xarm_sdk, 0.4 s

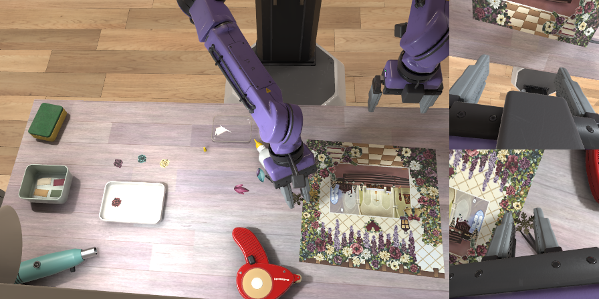R 718 28 67, 39 20 -90, 47 -89 0, 28. L 542 227 178, 0 0 -100, 0 -100 0, 94. Camera 1042 -18 993, -42 -12 -90, -8 99 -10
right.set_servo_cartesian([717.6, 27.5, 67.1, 179.8, -26.3, 27.8])
right.set_gripper_position(253)
left.set_servo_cartesian([541.7, 226.6, 177.8, 180.0, 0.0, 0.0])
left.set_gripper_position(850)

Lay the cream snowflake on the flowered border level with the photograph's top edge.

right.set_servo_cartesian([722.1, 59.3, 25.9, 180.0, -32.8, 27.6])
right.set_gripper_position(242)
left.set_servo_cartesian([541.7, 225.9, 178.0, 180.0, 0.0, 0.0])
